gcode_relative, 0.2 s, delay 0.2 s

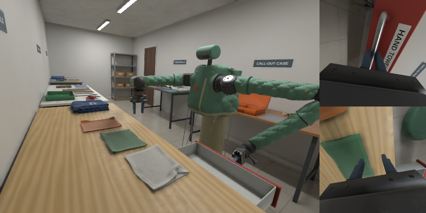R 762 1 964, 1 0 -100, -100 0 -1, 50. L 356 515 699, 92 0 -40, 40 0 92, 14. Base. Camera 1214 943 1264, -54 -81 -24, -84 55 6

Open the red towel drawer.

T2 G91 G1 X-8.0 Y-0.2 Z0.1 A0.0 B0.0 C0.0 S0.1
